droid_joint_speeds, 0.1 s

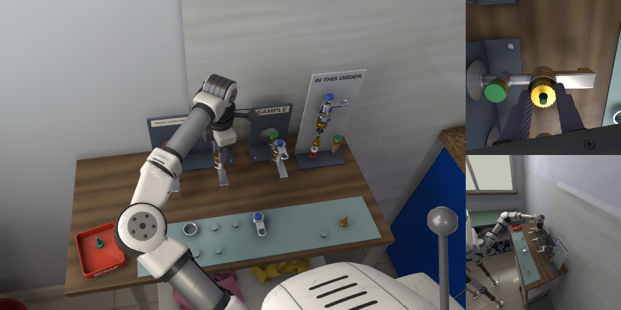R joints -41 114 83 86 66 98 -141, 768 -59 112, 0 0 -100, -100 -5 0, 28. Torso joints 622. Base. Camera 115 164 924, 60 -24 -76, -34 -94 3

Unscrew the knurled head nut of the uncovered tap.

[-0.01, 0.11, 0.12, -0.01, -0.12, -0.12, -1.03, 0.61, -0.001, 0.000, 0.000, 0.00]
